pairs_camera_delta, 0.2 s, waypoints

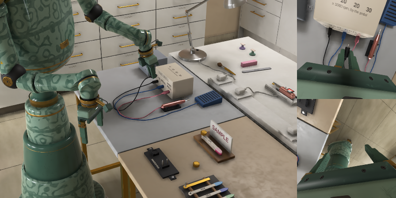R -208 120 1537, 1 86 51, -37 48 -80, 110. L 21 -117 2009, 23 77 59, 47 44 -76, 13. Base. Camera 1044, -1 -86 -51

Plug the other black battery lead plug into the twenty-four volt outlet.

R: position x=+0 y=+0 z=+0 rotation rx=-0.1 ry=+0.0 rz=+0.0 | L: position x=-19 y=-9 z=+47 rotation rx=-0.1 ry=+0.5 rz=+0.1 grip=-13 | base forward=+0 left=+0 turn_left=+0.0
